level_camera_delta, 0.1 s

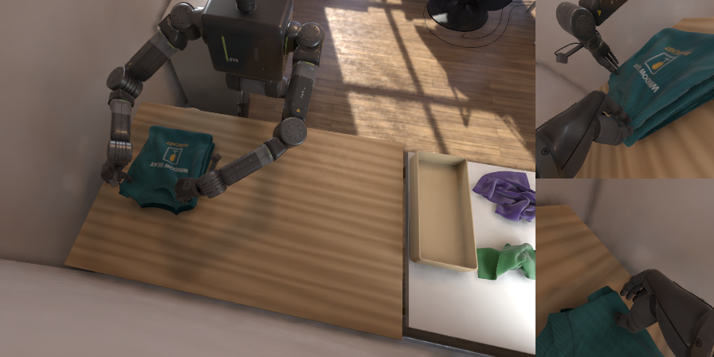R -581 989 425, 9 100 1, -99 9 -5, 32, tips 15 23 124, 21 70 125, 4 70 125, -13 71 122, -28 73 109. L -300 963 368, -12 99 3, 97 12 -20, 0, tips 16 -37 125, 22 -52 126, 5 -52 126, -12 -47 121, -27 -49 109. Base. Camera 1070, -1 92 40, 100 1 0

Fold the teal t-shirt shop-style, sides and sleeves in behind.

R500501500500500500499t501501500i500498500m500498500r500498500l500498500 L500501500t505462480i497523489m500512493r500500500l500500500 B500500500
